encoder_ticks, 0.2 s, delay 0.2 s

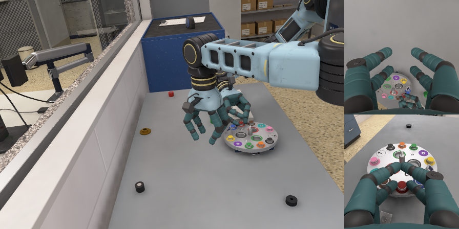R joints 17 42 -39 94 111 -73 0, 373 -74 53, -24 89 -39, 97 26 0, 0, tips 19 -8 131, 19 5 130, -19 16 131, -19 -15 131. L joints 86 38 -90 92 -94 88 21, 506 153 145, 0 1 -100, 84 -54 0, 30, tips 18 23 131, 19 -23 131, -19 -22 131, -19 23 131. Torso joints 657. Base. Camera 540 767 531, 7 -88 -46, -99 -2 -11
2245,2526,1609,3116,3317,1219,2047,0,19,-8,131,19,5,130,-19,16,131,-19,-15,131,3028,2477,1025,3096,981,3052,2292,30,18,23,131,19,-23,131,-19,-22,131,-19,23,131,657,0,0,2048

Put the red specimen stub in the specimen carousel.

2245,2525,1609,3116,3316,1219,2046,19,19,-19,131,19,19,130,-19,19,131,-19,-19,131,3028,2477,1025,3096,981,3052,2292,30,18,23,131,19,-24,131,-19,-23,131,-19,24,131,657,0,0,2048
